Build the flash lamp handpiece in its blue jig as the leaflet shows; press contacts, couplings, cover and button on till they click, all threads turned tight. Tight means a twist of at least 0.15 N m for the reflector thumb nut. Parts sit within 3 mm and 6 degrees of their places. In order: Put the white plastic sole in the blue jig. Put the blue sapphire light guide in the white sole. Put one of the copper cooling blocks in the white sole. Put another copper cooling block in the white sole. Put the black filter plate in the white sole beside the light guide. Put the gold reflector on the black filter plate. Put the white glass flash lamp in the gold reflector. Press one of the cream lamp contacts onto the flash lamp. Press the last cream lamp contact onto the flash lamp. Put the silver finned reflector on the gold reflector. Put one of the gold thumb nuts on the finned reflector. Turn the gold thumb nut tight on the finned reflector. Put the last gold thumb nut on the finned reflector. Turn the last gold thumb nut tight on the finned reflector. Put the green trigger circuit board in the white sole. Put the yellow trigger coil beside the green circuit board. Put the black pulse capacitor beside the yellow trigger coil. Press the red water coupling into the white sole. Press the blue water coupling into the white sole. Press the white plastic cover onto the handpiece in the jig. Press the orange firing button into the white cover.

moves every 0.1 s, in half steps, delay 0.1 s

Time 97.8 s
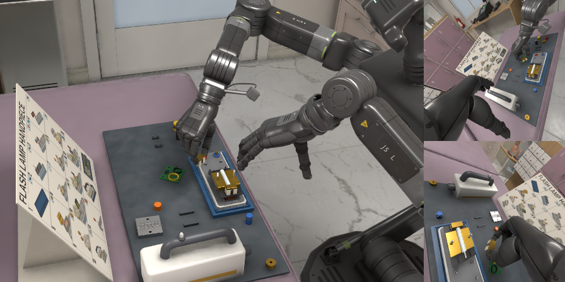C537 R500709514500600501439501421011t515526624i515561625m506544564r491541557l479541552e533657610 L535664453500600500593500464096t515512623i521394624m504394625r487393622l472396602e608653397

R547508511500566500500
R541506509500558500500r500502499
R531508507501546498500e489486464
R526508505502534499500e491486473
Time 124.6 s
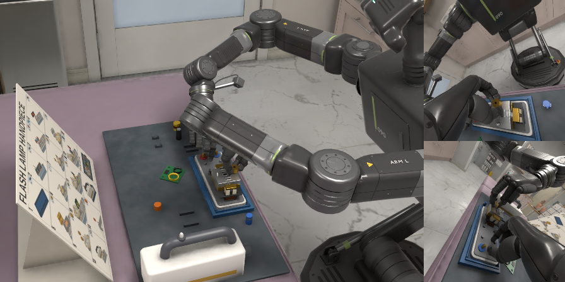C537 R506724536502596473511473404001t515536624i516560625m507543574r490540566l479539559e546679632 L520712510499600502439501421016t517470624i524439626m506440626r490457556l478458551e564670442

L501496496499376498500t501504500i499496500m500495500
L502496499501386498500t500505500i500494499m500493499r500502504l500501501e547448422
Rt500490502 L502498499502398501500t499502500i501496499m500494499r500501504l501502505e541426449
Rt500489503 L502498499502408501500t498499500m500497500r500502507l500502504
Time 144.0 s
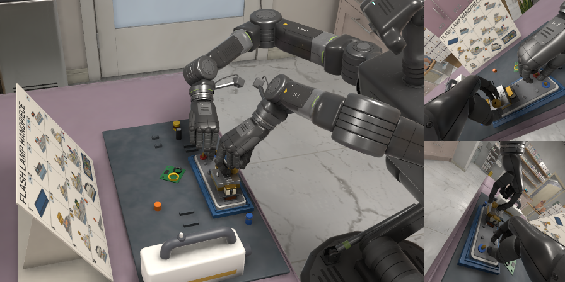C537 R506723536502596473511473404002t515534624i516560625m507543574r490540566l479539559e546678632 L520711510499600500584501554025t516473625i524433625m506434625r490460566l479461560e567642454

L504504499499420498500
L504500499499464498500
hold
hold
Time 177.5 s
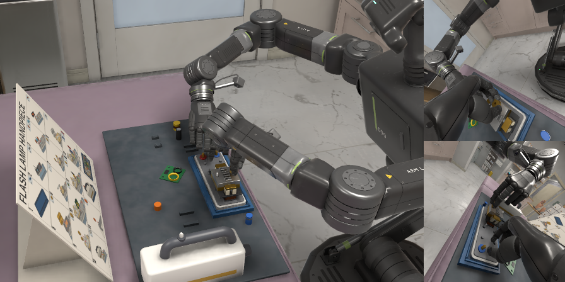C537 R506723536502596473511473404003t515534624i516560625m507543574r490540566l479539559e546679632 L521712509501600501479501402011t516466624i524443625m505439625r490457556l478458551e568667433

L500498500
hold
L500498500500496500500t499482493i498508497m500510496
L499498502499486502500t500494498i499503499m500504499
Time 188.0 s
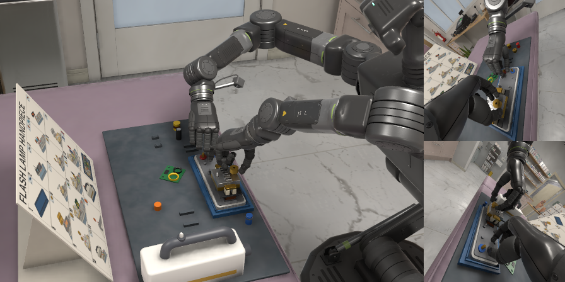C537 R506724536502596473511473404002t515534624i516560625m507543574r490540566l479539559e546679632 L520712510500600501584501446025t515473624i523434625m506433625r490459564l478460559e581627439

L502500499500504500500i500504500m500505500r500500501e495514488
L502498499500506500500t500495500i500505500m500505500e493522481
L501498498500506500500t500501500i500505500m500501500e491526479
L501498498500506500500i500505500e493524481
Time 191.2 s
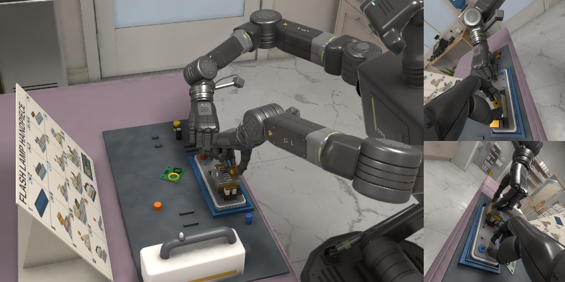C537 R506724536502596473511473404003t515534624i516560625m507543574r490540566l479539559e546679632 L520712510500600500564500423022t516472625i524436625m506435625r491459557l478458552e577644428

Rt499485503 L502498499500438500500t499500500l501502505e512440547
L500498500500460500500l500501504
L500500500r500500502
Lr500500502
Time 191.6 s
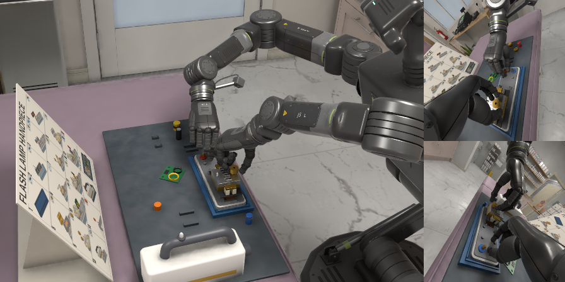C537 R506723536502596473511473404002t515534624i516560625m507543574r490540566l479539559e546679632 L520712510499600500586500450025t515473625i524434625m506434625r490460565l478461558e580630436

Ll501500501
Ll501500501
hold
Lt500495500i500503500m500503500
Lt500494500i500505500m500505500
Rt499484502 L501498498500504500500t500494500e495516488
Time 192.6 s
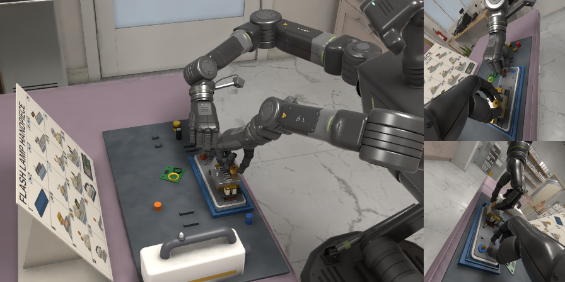C537 R506724536502596473511473404003t515534624i516560625m507543574r490540566l479539559e546679632 L520712510500600500584500446016t515470625i524441626m507437626r490460566l479461559e579634433

L502498499500520500500t501483495i498505498m499508497r500500497l500500498
L502498499502534501500t502476492i498508496m499511495
L501498498502540501500r500500497l501500497
L500498500500542500500t501479493i499509497m500510496r500500497
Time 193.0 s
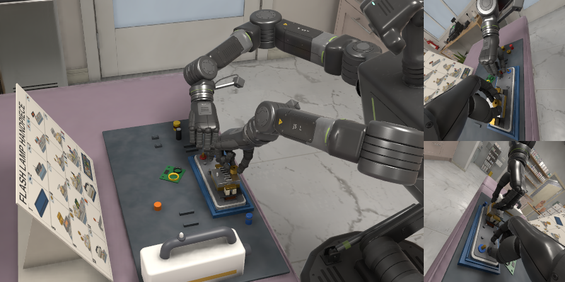C537 R506723536502596473511473404003t515534624i516560625m507543574r490540566l479539559e546679632 L520712510499600500573501431013t516467624i523441625m506439625r490460564l479461557e578640429

L500498500500540500500t501480493r500500497l501499498
L500498500500540500500t501478492i498510497m500510496r500500497l500500498
L500498500500542500500t501475490i498511496m500512495r500500497l500500498
Rt499485502 L500498500500542500500t502473489i497512495m500513494l500500498e484548498
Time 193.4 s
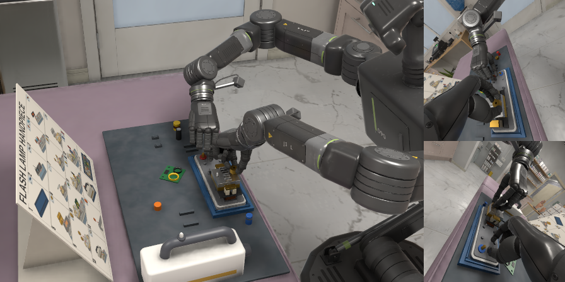C537 R506723536502596473511473404003t515534624i516560625m507543574r490540566l479539559e546679632 L520712509500600500551500414012t516467624i524441625m506439625r490461560l479460554e576651425

L500498500500542500500t502471488r500499497l500499498
L500498500500540500500l500499498
L500498500500542500500m499513494
Rt499485503 L500498500500542500500
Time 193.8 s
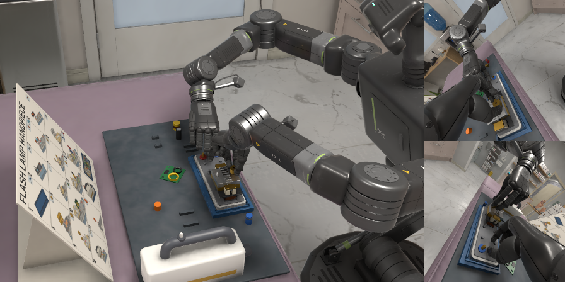C537 R506724536502596473511473404003t515534624i516560625m507543574r490540566l479539559e546679632 L520712509500600500524500403012t516467624i524441625m507439625r490460558l478459552e573659426

L500498500500542500500t501472488i498513495r500499499l500499499e482528520
L500498500500536500500
L499498502500524500500
Lr500498499
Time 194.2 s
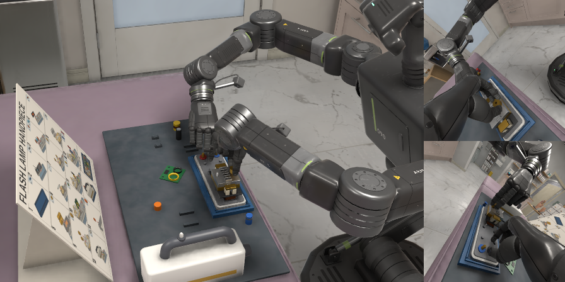C537 R506723536502596473511473404003t515534624i516560625m507543574r490540566l479539559e546679632 L520712509500600500500500400012t516467624i524441625m507439625r490459557l478458551e570664429

hold
hold
L499498502500496500500t500480493i498509497m499509496
L499498502500486500500t500494498i499503499m500503499
L502498501500468500500t500501500i500499500m500499500r500501500
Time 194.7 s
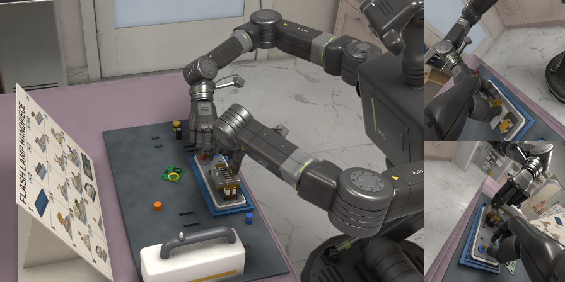C537 R506723536502596473511473404003t515534624i516560625m507543574r490540566l479539559e546679632 L520712509500600501501501400012t516467624i524441625m506439625r490457556l478458551e570664429

L500498500498442499500t500501500i500498500m500498500e525452476
L500498500500420500500t500501500i500498500m500498500
Rt499485502 L502498501499416502500t501501500i500497500m500497500e534396499
L504500501500420500500t501504500i500495500m500495500r500501502l500501501
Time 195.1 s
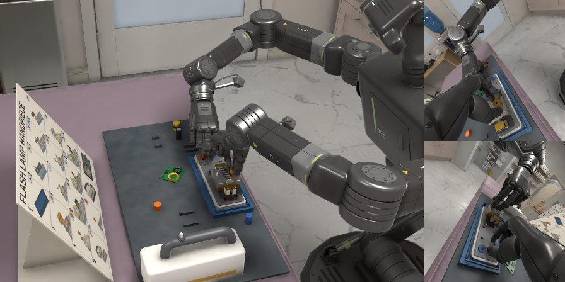C537 R506723536502596473511473404003t515534624i516560625m507543574r490540566l479539559e546679632 L520712510500600500542500409018t515471625i525439625m506437625r490458556l478458551e576651426

L502498501500426500500t500503499i500495500m500497500r500503503l500501504e526386549
L502498501502426501500i499497500r500501506l500501503
L502498499500432500500t499500500i499499500l501501505e514430554
L502498501500454500500r500500503l500500503
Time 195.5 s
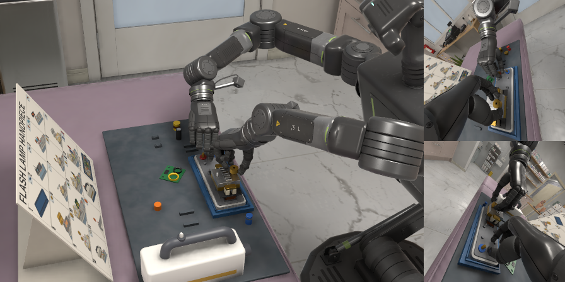C537 R506724536502596473511473404002t515534624i516560625m507543574r490540566l479539559e546679632 L520712510499600500581501442025t516474624i524434625m506433625r490460561l478460554e580631436

L500498500502478501500r500500502l500500503
Lr500500502l500500502
Lr500500502
Lr500500502
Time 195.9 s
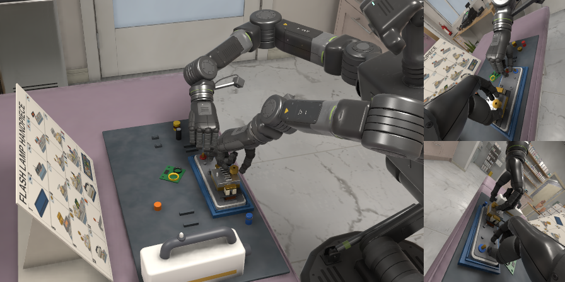C537 R506724536502596473511473404003t515534624i516560625m507543574r490540566l479539559e546679632 L520712510499600501589501454025t515473625i524434625m506433625r490460564l478460558e580630437

Lt500494500i500505500m500505500r500500502l501501502e495510496
Rt500485503 L501498498498502499500
L501500498498504499500t500494500i500505500m500505500e494520484
L501500498500506500500t499500500i500505500m500505500e492524485
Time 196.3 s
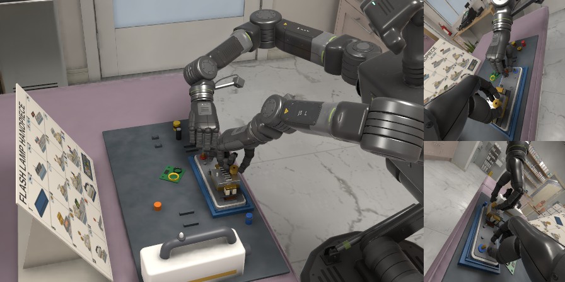C537 R506723536502596473511473404003t515534624i516560625m507543574r490540566l479539559e546679632 L520712510500600500588500453017t516470625i524438625m506437626r491460566l479461560e579631436

L500500500500506500500i500505500m500501500e495522482
L501498498500506500500t500493498i500502499m500502499e499510489
L502500499500512500500t501481494i499506497m500506496r500499498l500500498
L502498499500524500500t502476492i498508497m499509496r500500497l500500497
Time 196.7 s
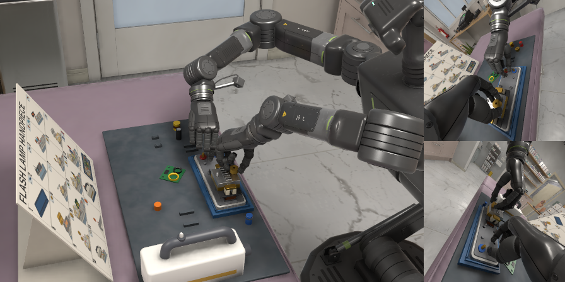C537 R506723536502596473511473404002t515534624i516560625m507543574r490540566l479539559e546679632 L520712510500600500586500448014t515468625i524440625m506439625r491460566l479461560e579635433

L500498500502536501500i498509497m499510496l501500497
L500498500502540501500t502479493r499500497l501500497
L500498500500540500500t502477491i498510496m500511495r499500497
Rt499485502 L500498500500542500500t502474490i498511496m500511495l500500498
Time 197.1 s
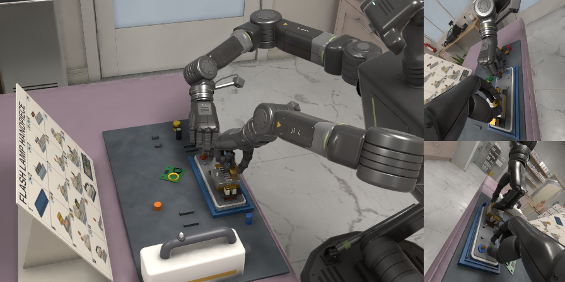C537 R506723536502596473511473404003t515534624i516560625m507543574r490540566l479539559e546679632 L520712509500600500570500428012t517467624i524441625m505440625r490460562l479461556e578642428

L500498500500542500500t501472488i498512495m500512494r500500497l500500498
L500498500500540500500l500500498
L500498500500540500500r500499497l500499498
Rt499485503 L500498500500542500500l500499498e485544500
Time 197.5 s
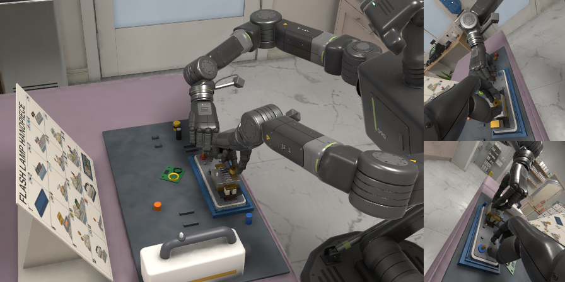C537 R506724536502596473511473404003t515534624i516560625m507543574r490540566l479539559e546679632 L520712509500600500547500412012t517467624i524441625m506440625r490460559l479460553e575653425

L500498500502542501500
L499498502500542500500
L499498502501540498500r500499499l500499499
L499498502500542500500
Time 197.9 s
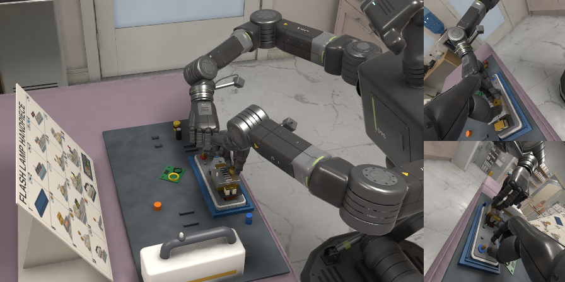C537 R506723536502596473511473404003t515534624i516560625m507543574r490540566l479539559e546679632 L520712509500600500520500402012t517466624i524441625m506439625r490459557l478460552e572661426

L501498502500534500500
L501498502500520500500t499473488r500499499l500499499
hold
Rt499485502
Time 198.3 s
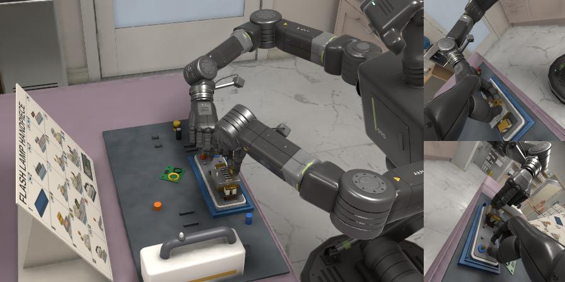C537 R506723536502596473511473404003t515534624i516560625m507543574r490540566l479539559e546679632 L520712509500600501505501400012t517467624i524441625m506440625r490458556l478458551e571664428

hold
L501498502500498500500t499478492i497510497m500510496r500499500
L501498502500488500500t499491498i499504499m500504499e502484499
L501498502498474499500t500501500i500499500m500499500r500501500
L499498502498448499500m500498500r500501500
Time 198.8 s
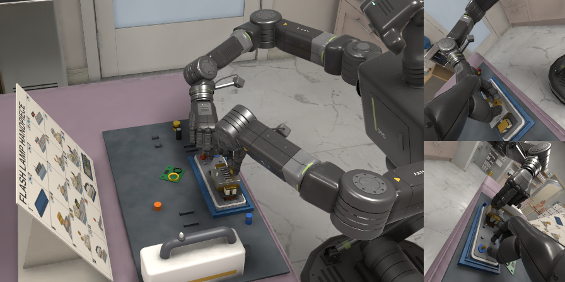C537 R506723536502596473511473404003t515534624i516560625m507543574r490540566l479539559e546679632 L520712509500600501509501400013t516468625i524440625m506440625r490457556l478458551e571662427

L500498500500426500500t501501500i500498500m500498500
L502498501500418500500t501500499i500497500m500497500e531400502
L504498501500422500500t501503499i500496500m500496500r500500501l500500501
L502498501499426502500t499503499i500496500r500501502l501502504
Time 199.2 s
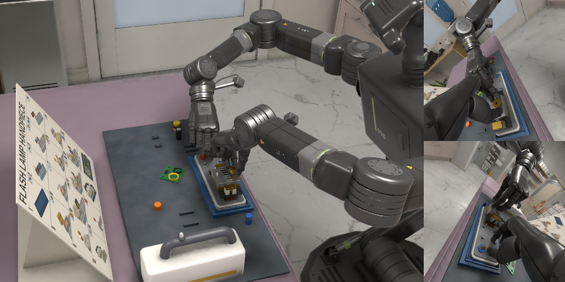C537 R506723536502596473511473404003t515534624i516560625m507543574r490540566l479539559e546679632 L520712510500600500549500413018t517471625i524438625m506437625r490458556l478458551e575651426

L502500499500426500500r500501506l501503504
Rt500486503 L502498499500428500500r500501505l500501503e511436551
L502498501502442501500t499500500l500500502e500476529
L500498500502468501500i499499500m501499500r500500502l500500502
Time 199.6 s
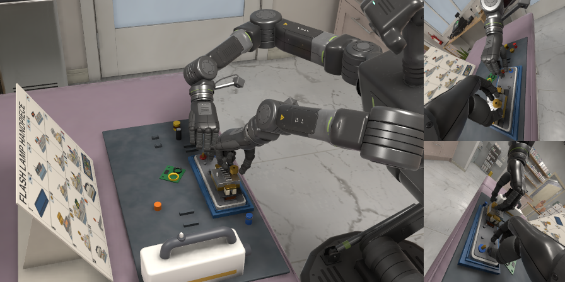C537 R506724536502596473511473404002t515534624i516560625m507543574r490540566l479539559e546679632 L520712510500600500585500447025t516473624i524434625m506434625r490459561l478460555e580632435

Lr500500502
Ll500500502
Rt499485502 Lr500500502
Lt500498500i500502500m500502500r500500503l501501503
L502500501500502500500t500496500i500504500m500505500
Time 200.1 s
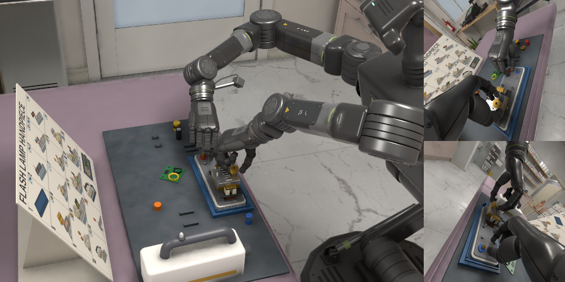C537 R506723536502596473511473404002t515534624i516560625m507543574r490540566l479539559e546679632 L520712510500600500591500459025t515473624i523433625m507433625r490459564l478460557e579632436

Rt499485503 L502500501500504500500
L502498499500506500500i500504500m500505500
L501498498500506500500t500500501i500504500m500502500
L501498498500506500500t500502500i500504500m499500500
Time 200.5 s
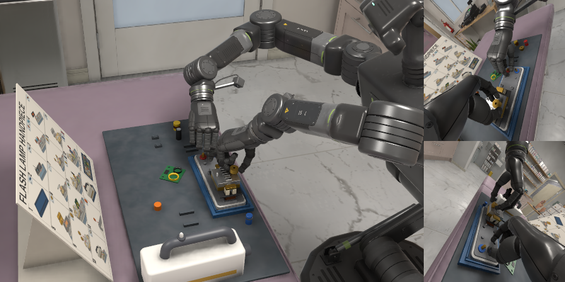C537 R506723536502596473511473404002t515534624i516560625m507543574r490540566l479539559e546679632 L520712510500600500590500457018t515470624i523438625m507437626r490460566l479461560e579632436

L501500498500508500500t500499500i500501500m500502499
L502500499500520500500t501489497i499504498m499506498r500500498l500499499
L502500499500532500500t502480494i499508497m500510496r500500497l501500497
Rt499484502 L501498498500538500500t501484495
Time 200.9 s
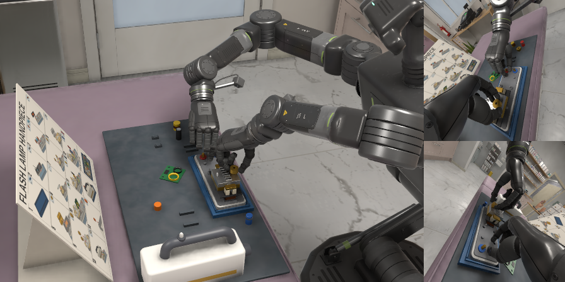C537 R506723536502596473511473404002t515534624i516560625m507543574r490540566l479539559e546679632 L520712510500600500585500448015t516469624i523439625m506439625r490459565l479461559e579635433

L500498500500540500500t501483494i499508497m500510496r500500497l501500497
L500498500502542501500r500500497l500500497
L502498501502542501500
L502498499500540500500t499483494r499500497l500500498
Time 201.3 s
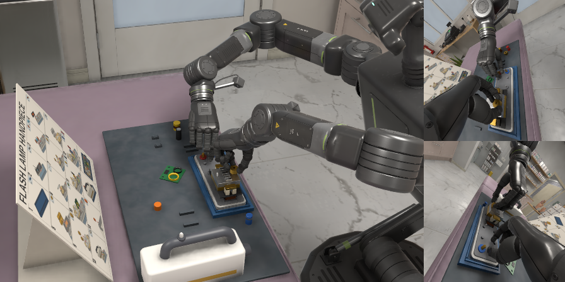C537 R506724536502596473511473404003t515534624i516560625m507543574r490540566l479539559e546679632 L520712510500600500568501426013t517468624i524441625m506440625r491460561l479461555e577645427

Rt499485503 L502498501500540500500r499500497l500499498e489546489
L500498500500542500500t499482494l500499498
L500498500500542500500t499484495r500499497l500499498
L500498500500542500500t499482494
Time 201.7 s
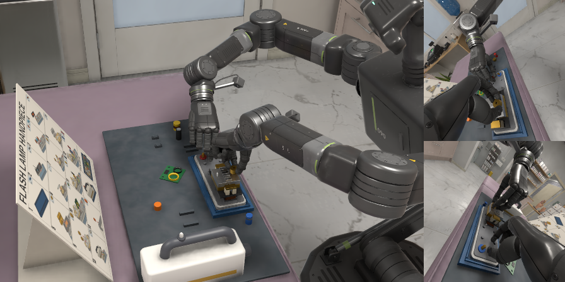C537 R506723536502596473511473404003t515534624i516560625m507543574r490540566l479539559e546679632 L520712510500600500548500412013t517468624i524440625m506440625r490460559l479460553e576651425

L500498500500542500500t498484494l500499499
L500498500500542500500t498482494r500499499
L500498500500538500500t498479492i498509497m499510495l500499499
L502498501500524500500t499477491i498510496m499512494r500498499
